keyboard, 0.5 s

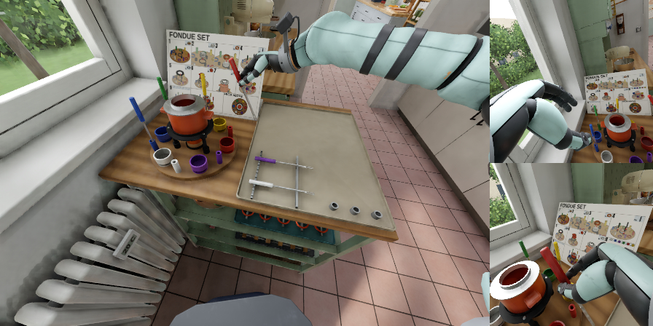R -4 186 443, -76 62 -18, -20 5 98, 2, tips 13 29 104, 13 50 105, 6 38 53. L -255 -61 171, 38 84 40, 42 23 -88, 45, tips 12 -10 104, 20 -67 105, 6 -68 105. Base. Head -6 36. Camera 425, 2 76 65, 100 -3 0

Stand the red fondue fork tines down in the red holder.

R> a30 f3 w30 q7 j18 x2
